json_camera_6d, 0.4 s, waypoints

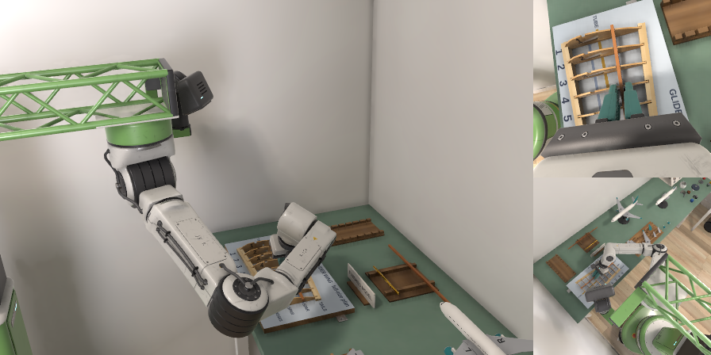R 50 223 1512, -9 52 85, 97 -14 19, 14. Base. Camera 841, -5 -92 -39
{"arm": {"position": [0.050, 0.223, 1.512], "rotation": [-0.217, -0.842, 0.493, 0.972, -0.139, 0.191], "gripper": 0.014}, "base": [0.000, 0.000, 0.000]}

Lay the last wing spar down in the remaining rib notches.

{"arm": {"position": [0.061, 0.191, 1.497], "rotation": [-0.275, -0.833, 0.480, 0.952, -0.166, 0.257], "gripper": 0.014}, "base": [0.000, 0.000, 0.000]}
